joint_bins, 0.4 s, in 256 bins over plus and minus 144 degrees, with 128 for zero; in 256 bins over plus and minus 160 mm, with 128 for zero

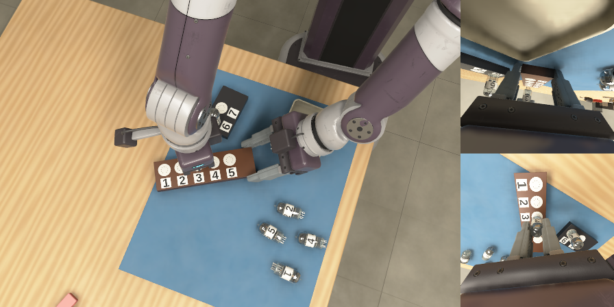R joints 13 46 37 61 0 36 -135, 517 -292 69, 1 0 -100, -85 -53 -1, 21. L joints -33 54 61 32 105 24 -132, 486 -194 19, 27 -65 -71, 92 39 0, 54. Torso joints 822. Camera 691 -184 756, -27 -7 -96, -24 97 -1

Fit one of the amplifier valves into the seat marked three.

128 129 128 128 128 128 128 0 128 128 128 128 128 128 128 118 128
